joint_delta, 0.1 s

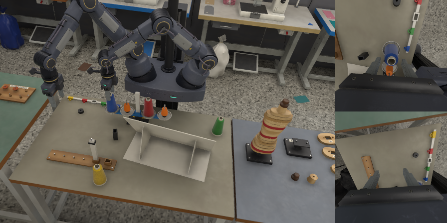R joints 32 22 -2 91 -19 57 -112, 409 -483 236, 0 0 -100, -100 5 0, 68. L joints -69 68 -3 75 -6 56 -18, 257 -274 180, 0 1 -100, -100 0 0, 60. Torso joints 569. Base. Camera 1260 121 1099, -71 -6 -70, -14 99 6

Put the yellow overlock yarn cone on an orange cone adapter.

R437529497484492507620500 L497454504485500562499500 B500500500
